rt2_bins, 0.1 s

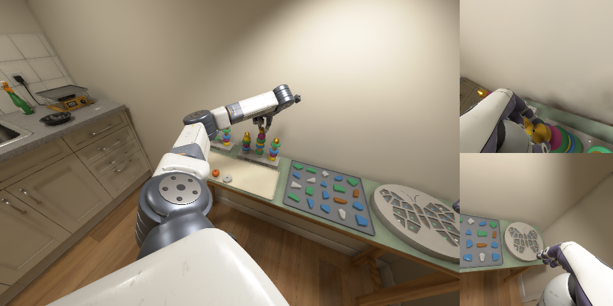R 477 31 424, 0 0 -100, 100 0 0, 96, tips 15 -12 123, 21 106 124, 4 106 125, -13 107 122, -28 104 102. L 542 596 206, 0 0 -100, -2 -100 0, 14, tips 16 -26 124, 16 -64 126, 7 -45 63, -10 -43 55, -22 -42 51. Base. Head 63 40. Camera 89 76 608, 35 68 -64, 89 -46 0

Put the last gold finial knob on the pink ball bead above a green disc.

0 128 128 128 128 128 128 0 128 128 128 128 128 128 128 128 128 128 128 128 128 128 128 128 128 128 128 128 128 255 128 135 129 127 121 130 128 128 129 128 129 129 128 128 128 128 128 128 128 128
